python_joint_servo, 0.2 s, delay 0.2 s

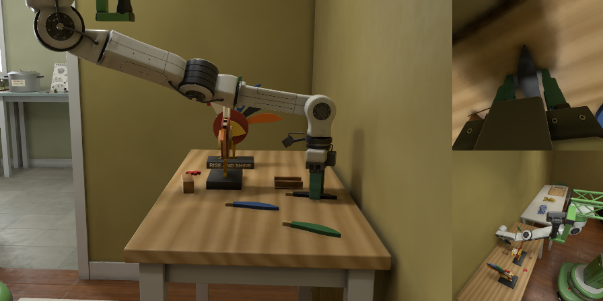R joints -25 67 63 28 -56 -81 16, 980 88 813, 0 0 -100, -27 -96 0, 46. Torso joints 439. Base. Camera 815 -1208 1175, -6 98 -19, 100 6 0
arm.servo_j([-0.445, 1.164, 1.103, 0.490, -0.977, -1.418, 0.278])
arm.gripper.move(0.046)
torso.move(0.439)
base.move(0.000, 0.000, 0.000)

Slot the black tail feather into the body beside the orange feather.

arm.servo_j([-0.442, 1.165, 1.102, 0.484, -0.977, -1.416, 0.281])
arm.gripper.move(0.006)
